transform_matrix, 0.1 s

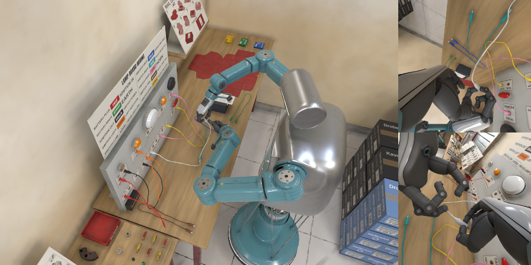R 493 -154 202, 1 0 -100, 50 87 0, 0, tips 18 36 106, 19 56 107, 7 45 63. L 446 -132 244, 87 -49 0, 35 61 71, 13, tips 17 -27 107, 17 -67 108, 6 -43 74. Base. Camera 190 825 1329, 20 -61 -77, -95 -32 0
right matrix: -0.867 0.499 0.007 0.493 0.499 0.867 0.001 -0.154 -0.005 0.004 -1.000 0.202; gripper: 0.000; thumb: 0.018 0.036 0.106; index: 0.019 0.056 0.107; middle: 0.007 0.045 0.063
left matrix: 0.346 0.350 0.870 0.446 0.616 0.614 -0.492 -0.132 -0.707 0.707 -0.003 0.244; gripper: 0.013; thumb: 0.017 -0.027 0.107; index: 0.017 -0.067 0.108; middle: 0.006 -0.043 0.074
base: 0.000 0.000 0.000

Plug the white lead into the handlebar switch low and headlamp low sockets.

right matrix: -0.866 0.499 0.007 0.493 0.499 0.866 0.001 -0.154 -0.005 0.004 -1.000 0.202; thumb: 0.020 0.048 0.101; index: 0.022 0.042 0.097
left matrix: 0.346 0.350 0.870 0.447 0.616 0.614 -0.493 -0.133 -0.707 0.707 -0.003 0.245; thumb: 0.017 -0.027 0.106; middle: 0.006 -0.043 0.073
